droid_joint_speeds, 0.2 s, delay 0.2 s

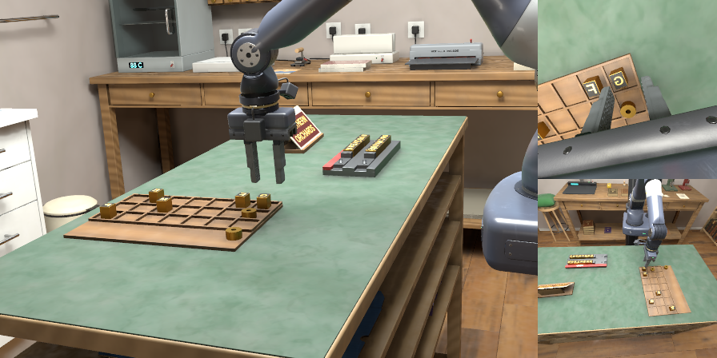R joints -9 46 79 -6 56 -83, 556 58 929, 0 -8 -100, -100 -8 1, 37. Torso joints 541. Base. Camera 13 1096 1243, 45 -86 -26, -89 -45 -6

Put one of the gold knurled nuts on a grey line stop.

[-0.06, 0.10, -0.12, 0.09, 0.05, 0.00, 0.66, 0.000, 0.000, 0.000, 0.00]
